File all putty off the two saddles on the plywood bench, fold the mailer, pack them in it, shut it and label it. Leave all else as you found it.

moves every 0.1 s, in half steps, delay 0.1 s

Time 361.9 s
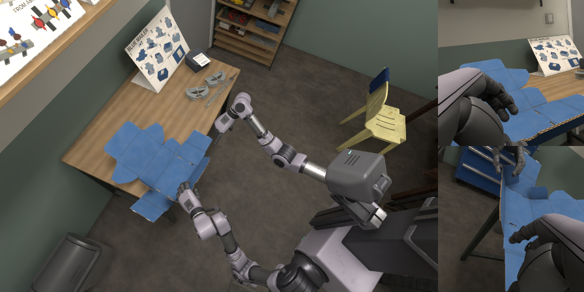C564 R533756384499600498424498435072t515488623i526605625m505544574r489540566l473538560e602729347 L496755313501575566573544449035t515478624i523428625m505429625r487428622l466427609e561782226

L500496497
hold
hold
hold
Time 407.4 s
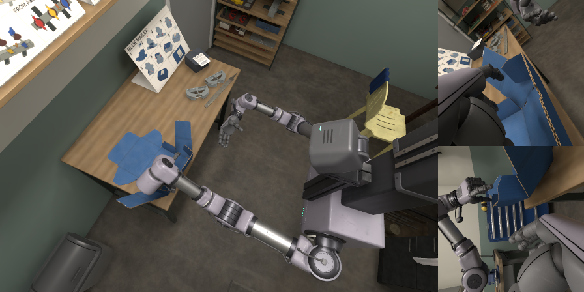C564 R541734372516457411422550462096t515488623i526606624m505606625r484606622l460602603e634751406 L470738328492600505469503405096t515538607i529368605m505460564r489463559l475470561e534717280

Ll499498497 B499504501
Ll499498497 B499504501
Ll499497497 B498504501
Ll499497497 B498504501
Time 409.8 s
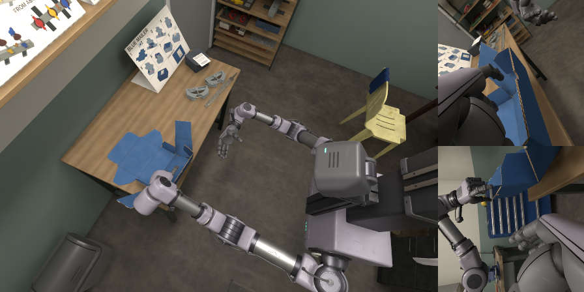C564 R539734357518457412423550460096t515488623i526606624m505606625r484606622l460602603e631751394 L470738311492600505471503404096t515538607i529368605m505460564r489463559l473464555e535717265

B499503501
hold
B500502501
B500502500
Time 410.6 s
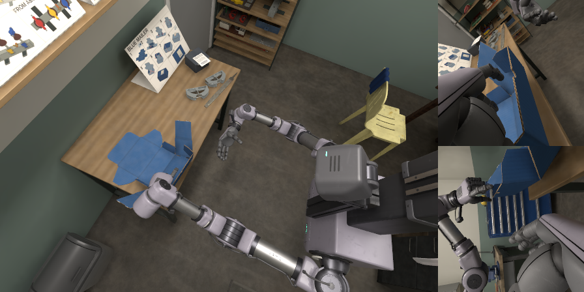C564 R539734355518457412423550460096t515488623i526606624m505606625r484606622l460602603e631751392 L470738309492600505471503404096t515538607i529368605m505460564r489463559l473464555e536717263

hold
B500501501
hold
hold
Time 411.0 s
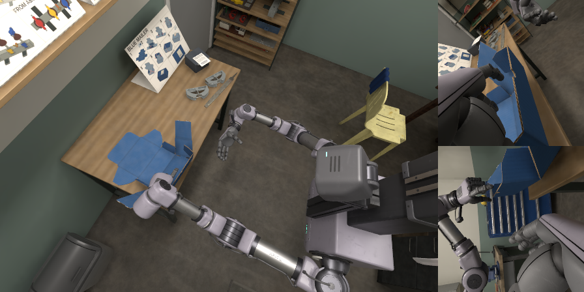C564 R539734355518457412423550460096t515488623i526606624m505606625r484606622l460602603e631751392 L470738308492600505471503404096t515538607i529368605m505460564r489463559l473464555e536717262

B499501500
B499502500
B499503501
hold
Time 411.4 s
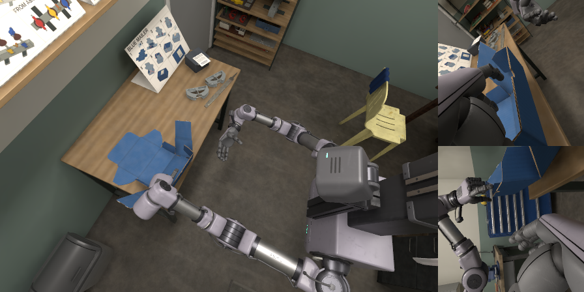C564 R539734354518457412423550460096t515488623i526606624m505606625r484606622l460602603e631751391 L470738308492600505471503404096t515538607i529368605m505460564r489463559l473464555e536717262

B499503501
B499503501
B499503501
B499503501
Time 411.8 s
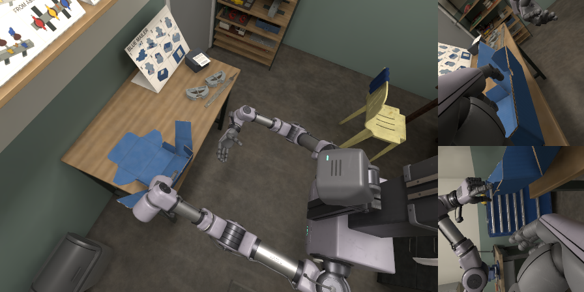C564 R539734353519457412424550459096t515488623i526606624m505606625r484606622l460602603e631751390 L470738306492600505472503404096t515538607i529368605m505460564r489463559l473464555e536717260

B499504501
B499505501
B498505501
B498504501
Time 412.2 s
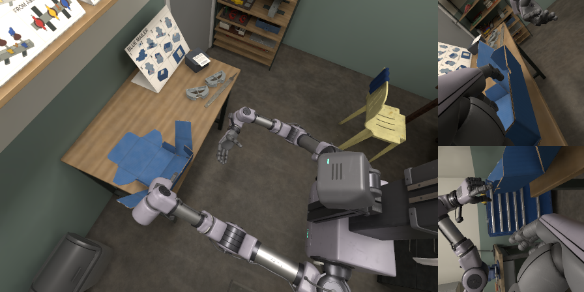C564 R539734350519457412424550459096t515488623i526606624m505606625r484606622l460602603e630751388 L470738303492600505472503404096t515538607i529368605m505460564r489463559l473464555e536717258

B498504501
B498505501
B499505502
B499505502
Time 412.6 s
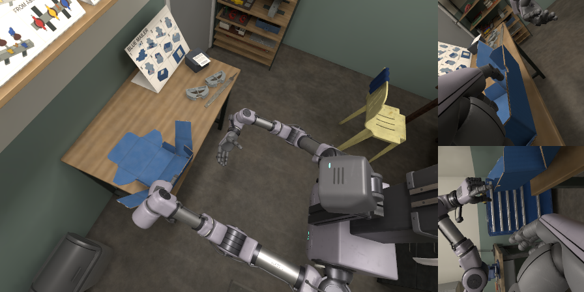C564 R539734348519457412424550459096t515488623i526606624m505606625r484606622l460602603e630751386 L470738301492600505472503404096t515538607i529368605m505460564r489463559l473464555e536717256

B498505502
B498505501
B498505501
B498505501
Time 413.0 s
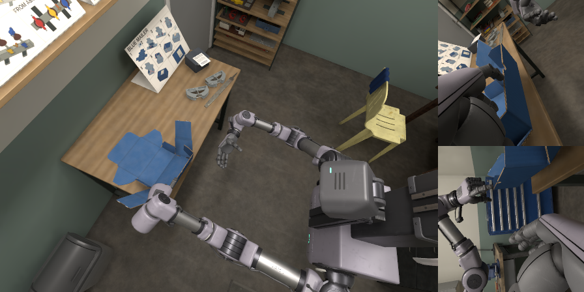C564 R539734345520457412424550459096t515488623i526606624m505606625r484606622l460602603e630751383 L470738297492600505473503404096t515538607i529368605m505460564r489463559l473464555e537717253

B498505502
B498505502
B499505502
B499505501
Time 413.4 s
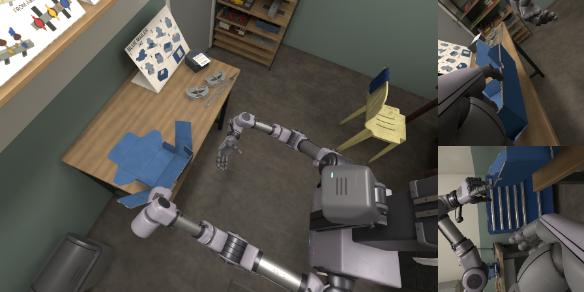C564 R539734342520457412424550458096t515488623i526606624m505606625r484606622l460602603e630751381 L470738294492600505473503404096t515538607i529368605m505460564r489463559l473464555e537717250

B498504501
B498504501
B498504501
B499504501
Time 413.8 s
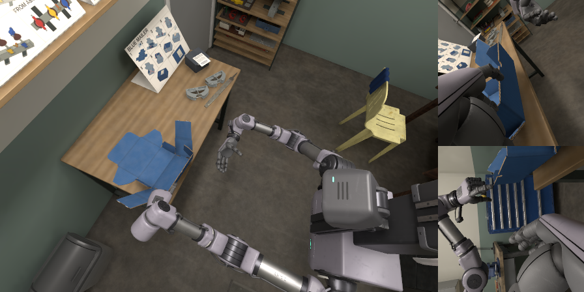C564 R539734340520457412424550458096t515488623i526606624m505606625r484606622l460602603e629751379 L471738292492600505474503404096t515538607i529368605m505460564r489463559l473464555e537717247

B499504502
B499504501
B499503501
B499503501
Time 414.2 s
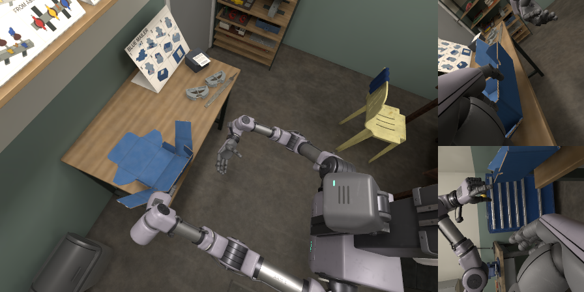C564 R538734338521457412425550458096t515488623i526606624m505606625r484606622l460602603e629751377 L470738289492600505474503403096t515538607i529368605m505460564r489463559l473464555e537717245

B499503501
hold
B499502501
hold
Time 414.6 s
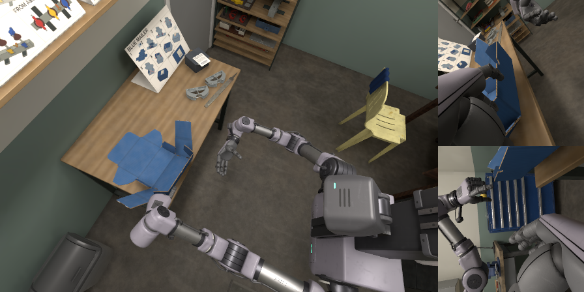C564 R538734336521457412425550457096t515488623i526606624m505606625r484606622l460602603e629751376 L471738288492600505474503403096t515538607i529368605m505460564r489463559l473464555e537717244

B499502500
hold
hold
hold
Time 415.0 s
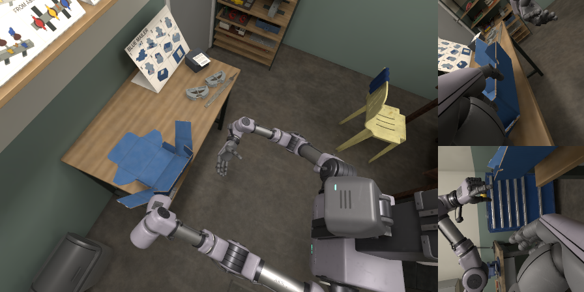C564 R538734335521457412425550457096t515488623i526606624m505606625r484606622l460602603e629751375 L471738287492600505474503403096t515538607i529368605m505460564r489463559l473464555e538717243

B498506502
B493519506
B488534510
B485543513
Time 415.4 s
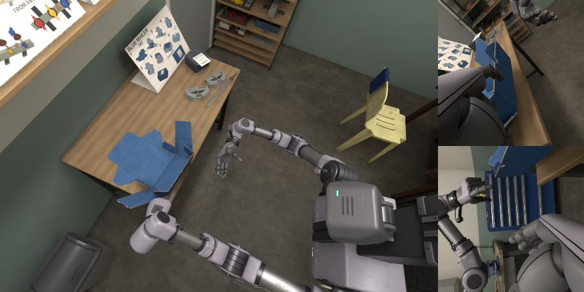C564 R538734330522457412425550457096t515488623i526606624m505606625r484606622l460602603e629751371 L471738281492600505475503403096t515538607i529368605m505460564r489463559l473464555e538717239

B484543513
B486537511
B491524507
hold
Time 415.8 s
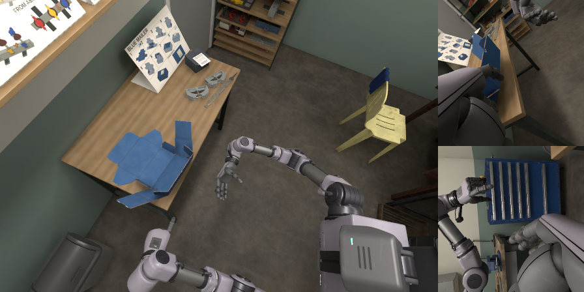C564 R538735306525457414427550454096t515488623i526606624m505606625r484606622l460602603e627751352 L473738254492600504479502402096t515538607i529368605m505460564r489463559l473464555e541717216

hold
hold
hold
hold
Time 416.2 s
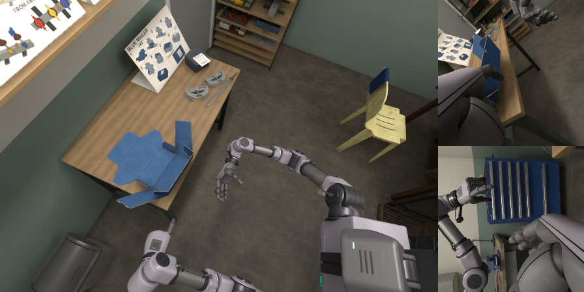C564 R538734307525457413427550454096t515488623i526606624m505606625r484606622l460602603e627751350 L473738255492600505479503402096t515538607i529368605m505460564r489463559l473464555e542717213

hold
hold
hold
hold
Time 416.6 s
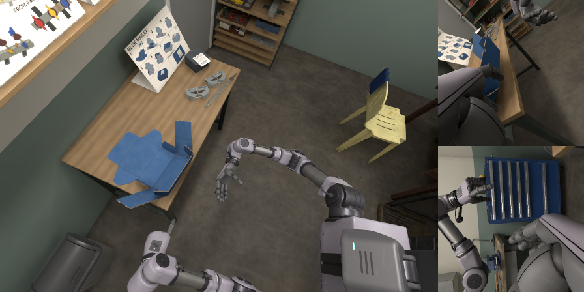C564 R538734306525457413427550454096t515488623i526606624m505606625r484606622l460602603e627751350 L473738254492600504479503402096t515538607i529368605m505460564r489463559l473464555e542717214

hold
hold
hold
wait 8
R493500507510506510500t500508501i500495501m500497500r500497500l500498501
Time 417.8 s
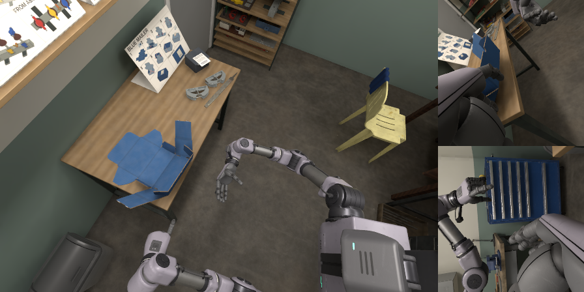C564 R538734306525457413427550454096t515488623i526606624m505606625r484606622l460602603e627751350 L473738254492600504479503402096t515538607i529368605m505460564r489463559l473464555e542717213

R486500515522510520500t500511501i499492501m500493500r501494500l501496502
R485500517527512524500t500513501i499490500m500491500r501491500l501494503
R485504517526512522500t500511500i499490500m500490500r501490500l501494503
R486508515528512519500t500511500i499490500m500489500r501490500l501494503
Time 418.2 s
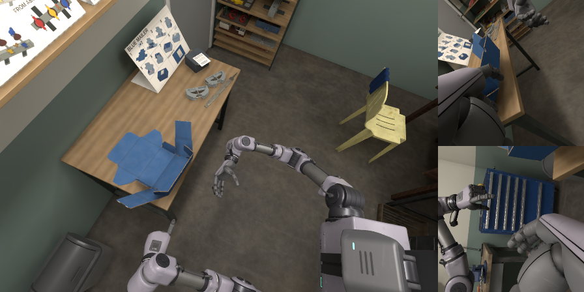C564 R535735309524475406417545467082t515500624i525595625m505598625r485598622l461597606e626749352 L473738254492600504479503402096t515538607i529368605m505460564r489463559l473464555e542717213

R484510515528514519500t500511500i499490500m500489500r501490500l502493503
R483512517528514519500i499490500m500489500r501490500l502492502
R483514519530514519500t499506500i500495500m500494500r501489500l502491501
R483516517530514519500i500495500m500495500r500496500
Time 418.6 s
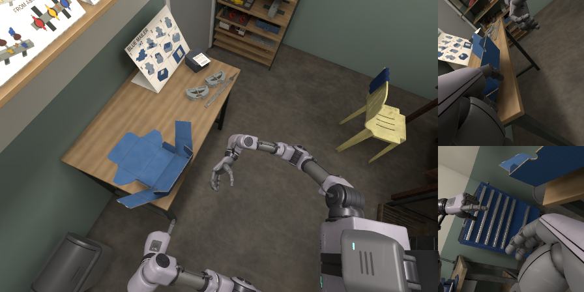C564 R531739312516499401408537485057t516512624i524583625m505584625r486585622l464587609e628746355 L473738254492600504479503402096t515538607i529368605m505460564r489463559l473464555e542717213

R483516517528516517500t500503500i500498500m500499500r500496500l501495500
R483516517528516517500t501515498i499491499m500496499
R485514519528514519500t500500501i500499500m500498500
R483514519528514519500m500498500l500499500
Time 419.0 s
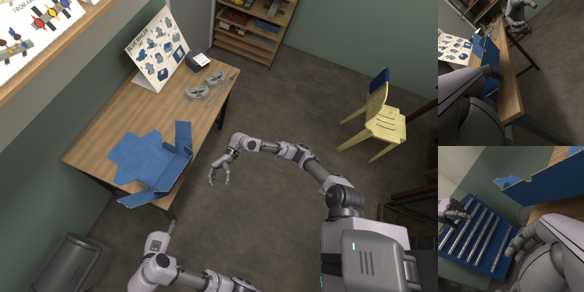C564 R527743317503523403403525503042t515521623i523576625m505581625r486580622l465581609e630744356 L473738254492600504479503402096t515538607i529368605m505460564r489463559l473464555e542717213

R483514517528514519500t500492501m500499501
R482512515526512520500
R483512517526512522500
R483510517526512522500
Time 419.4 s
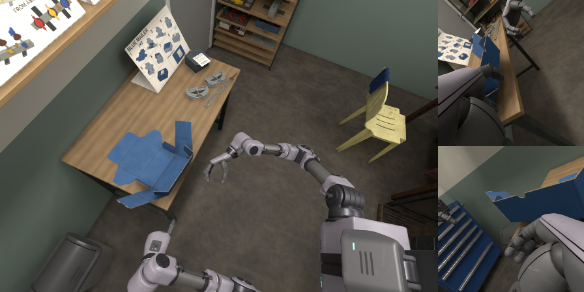C564 R523747321489542410402508516050t515514625i523579625m505579625r486580622l465580609e632745356 L473738254492600504479503402096t515538607i529368605m505460564r489463559l473464555e542717213

R484508515526512522500
R484508515526512522500
R484508515527512524500
R484506515527512524500
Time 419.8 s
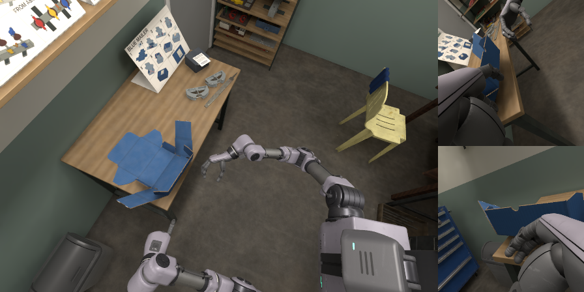C564 R518749325473556422404487524050t515514625i523579625m505579625r486580622l465580609e634748354 L473738254492600504479503402096t515538607i529368605m505460564r489463559l473464555e542717213

R486506513526512522500
R486508513526512522500
R486510511526512522500
R488512510528512521500
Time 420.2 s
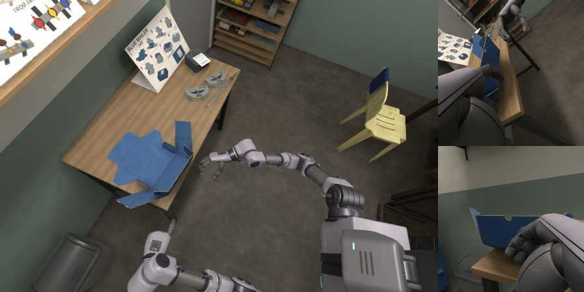C564 R515751329456565438410465528050t515514625i523579625m505579625r486580622l465580609e636753348 L473738254492600504479503402096t515538607i529368605m505460564r489463559l473464555e542717213

R488514510528514519500
R488520510530514517500
R487522508527514515500
R491514504516508509500
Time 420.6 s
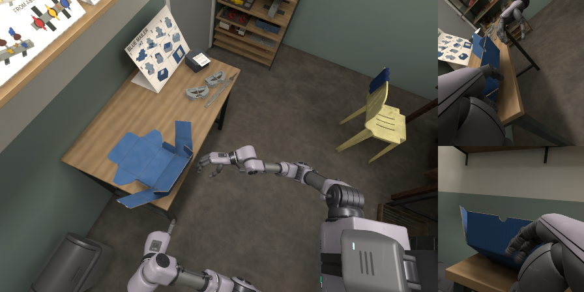C564 R511755332441569458419447526050t515514625i523579625m505579625r486580622l465580609e636761339 L473738254492600504479503402096t515538607i529368605m505460564r489463559l473464555e542717213

R498504500507502503500
hold
R500500502
R498502502498500498500t500502500i500498500m500498500r500498500l500498500
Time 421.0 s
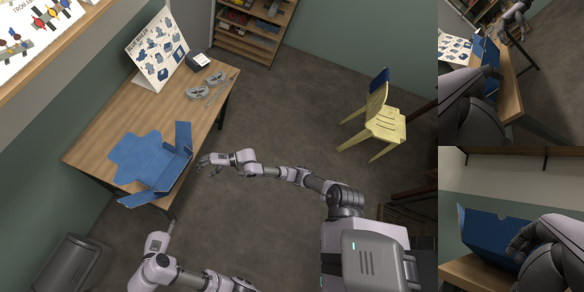C564 R511756333438570463421444525050t515514625i523579625m505579625r486580622l465580609e636764334 L473738254492600504479503402096t515538607i529368605m505460564r489463559l473464555e542717213

R493510519497492492500t500506500i500495500m500494500r500494500l501495500
R487520539498484486500t500509500i499492500m500491500r501491500l502492500
R485522552497482484500t500511500i499490500m500490500r501490500l502490500
R486520545495484485500t500504500i500495500m500495500r501494500l501495500
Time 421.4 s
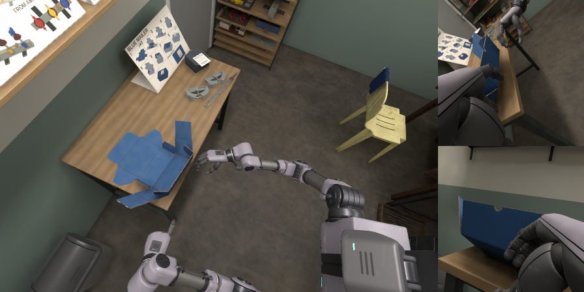C564 R509759338446573457416450520037t515521625i523573625m505572626r487573622l466574609e634760340 L473738254492600504479503402096t515538607i529368605m505460564r489463559l473464555e542717213

R487520521496490491500t500504500i500495500m500496500r500496499l501495500
R487520498t500504499
R487522486t501515496i499492498m500495498
R489520486t500501500i500499500m500499500
